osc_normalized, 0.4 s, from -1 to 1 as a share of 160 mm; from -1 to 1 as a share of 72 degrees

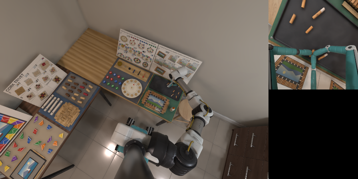R 638 -141 4, 0 0 -100, 2 100 0, 3, tips 0 -11 167, 5 4 167, -4 4 168. Camera 30 16 1179, 33 15 -93, 39 -92 0

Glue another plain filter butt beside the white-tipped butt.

[-0.022, 0.004, 0.015, 0.000, 0.000, 0.000, 1.00, 0.000, 0.000, 0.000, 0.000, 0.000, 0.000, 0.000, 0.000, 0.000]
